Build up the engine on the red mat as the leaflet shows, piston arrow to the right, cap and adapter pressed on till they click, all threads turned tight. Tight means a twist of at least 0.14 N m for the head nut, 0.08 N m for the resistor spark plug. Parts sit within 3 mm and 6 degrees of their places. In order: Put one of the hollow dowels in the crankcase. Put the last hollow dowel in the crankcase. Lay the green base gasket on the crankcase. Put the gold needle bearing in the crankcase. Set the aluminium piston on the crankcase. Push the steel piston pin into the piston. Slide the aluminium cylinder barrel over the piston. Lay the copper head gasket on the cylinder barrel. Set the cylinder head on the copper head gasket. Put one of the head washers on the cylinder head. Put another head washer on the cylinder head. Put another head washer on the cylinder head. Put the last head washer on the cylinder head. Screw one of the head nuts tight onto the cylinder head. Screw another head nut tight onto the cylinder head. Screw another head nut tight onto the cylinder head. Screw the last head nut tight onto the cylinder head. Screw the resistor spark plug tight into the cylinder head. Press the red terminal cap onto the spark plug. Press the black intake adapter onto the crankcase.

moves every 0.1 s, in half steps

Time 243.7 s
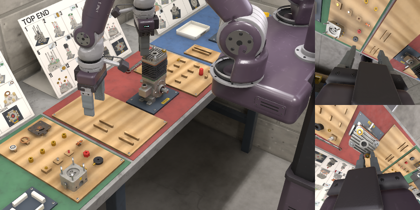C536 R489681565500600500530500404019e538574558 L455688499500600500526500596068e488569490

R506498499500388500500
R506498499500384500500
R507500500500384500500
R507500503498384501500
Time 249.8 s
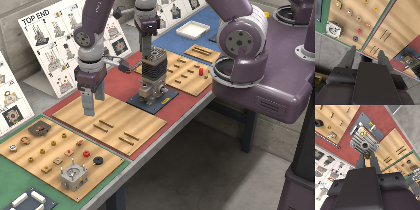C536 R490681565500600500538500407019e539574558 L455688499500600500526500596068e488569490

R503498501500384500500
R503498501500384500500
R503498501500384500500
R503498501500384500500
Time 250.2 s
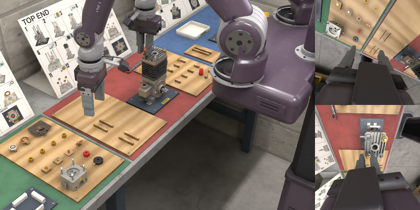C536 R490681565500600500595500470019e539574558 L455688499500600500526500596068e488569490

R504498500500384500500
R504498500500384500500
R503498501500384500500
R503498501500386500500
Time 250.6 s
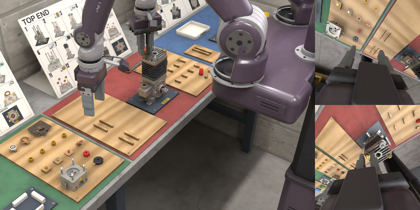C536 R490681565500600500584500554019e539574558 L455688499500600500526500596068e488569490

R503498501500386500500
R503500501500384500500
R503498501500384500500
R503498501500384500500
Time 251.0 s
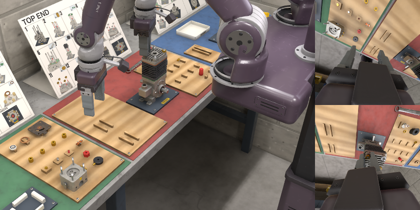C536 R490681565500600500514500599019e539574558 L455688499500600500526500596068e488569490

R503498501500384500500
R503498501501384502500
R503498501501384502500
R504498500500384500500
